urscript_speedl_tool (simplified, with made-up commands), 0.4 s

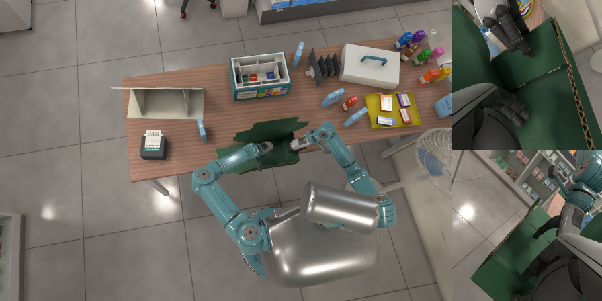R 359 1436 446, 2 100 1, -99 2 -16, 10, tips 16 30 124, 15 67 125, 6 43 72. L 209 1482 445, 1 100 0, -78 1 -62, 70, tips 16 0 124, 21 -86 125, 4 -85 124. Base. Camera 2278, 0 96 30, 100 0 0

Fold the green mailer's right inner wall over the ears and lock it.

right: speedl(in_tool([0.002, 0.003, 0.020, 0.13, 0.00, 0.00]), a=5)
right: rq_move(217)
right: set_thumb([0.000, -0.004, 0.001])
right: set_index([0.000, 0.004, 0.001])
right: set_middle([0.000, 0.000, 0.003])
left: speedl(in_tool([0.000, 0.000, 0.000, 0.00, 0.00, 0.00]), a=5)
left: rq_move(73)
left: set_thumb([0.000, 0.000, 0.000])
left: set_index([0.000, 0.000, 0.000])
left: set_middle([0.000, 0.000, 0.000])
set_base([0.000, 0.000, 0.000])
